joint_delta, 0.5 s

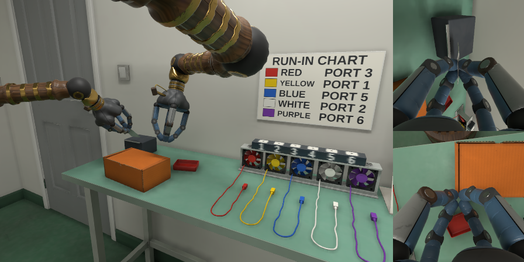R joints 16 72 -86 74 91 -99 20, 659 15 168, -38 3 -93, 73 62 -28, 8, tips 0 -14 179, 14 0 179, 0 14 179, -14 0 179. L joints 73 59 -104 119 18 -64 -79, 737 294 154, 73 -2 -68, 49 70 51, 4, tips 0 12 179, 11 0 180, 0 -12 180, -12 0 179. Torso joints 408. Base. Camera -36 -491 416, 85 46 -25, 47 -88 0

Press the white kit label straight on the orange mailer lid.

R500500500500500500500499t500500500i501500500m500500500r500500500 L487466458613439397534496t500496498i494500497m500506497r505500497 B500500500
